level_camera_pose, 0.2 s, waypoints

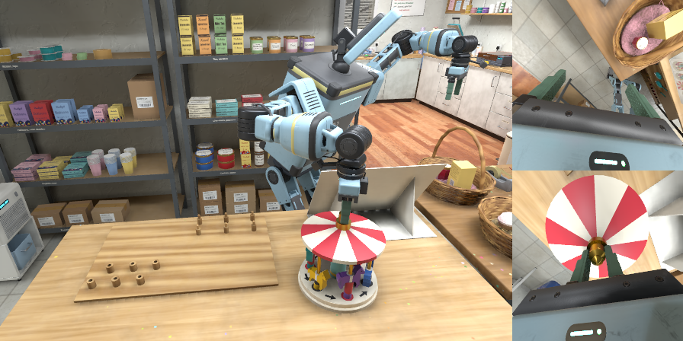R 224 491 731, -1 100 1, 25 0 97, 28. L 861 348 1451, 0 100 0, -69 0 -72, 110. Base. Camera 727, -1 44 90, 100 2 0
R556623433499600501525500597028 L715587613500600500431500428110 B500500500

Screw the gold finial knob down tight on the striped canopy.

R556623433499600500525500597042
